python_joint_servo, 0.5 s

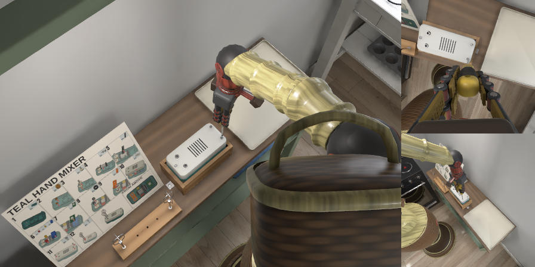R joints -11 -8 28 106 1 51 -30, 479 90 310, 3 1 -100, 65 -76 1, 30. Torso joints 315. Base. Camera -38 339 1439, 39 -13 -91, -33 -94 -1
arm.servo_j([-0.189, -0.134, 0.491, 1.854, 0.011, 0.890, -0.528])
arm.gripper.move(0.030)
torso.move(0.315)
base.move(0.000, 0.000, 0.000)

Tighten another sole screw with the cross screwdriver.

arm.servo_j([-0.192, -0.127, 0.509, 1.866, 0.009, 0.850, -0.324])
arm.gripper.move(0.021)
